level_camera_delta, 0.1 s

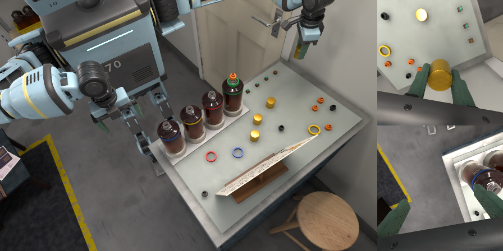R -308 622 412, 0 100 1, 89 0 46, 110. L 334 661 692, 0 100 -1, 8 1 100, 35. Base. Camera 910, -12 85 51, 99 14 0

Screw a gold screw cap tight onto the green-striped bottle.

R500500500 L451488485500481500490
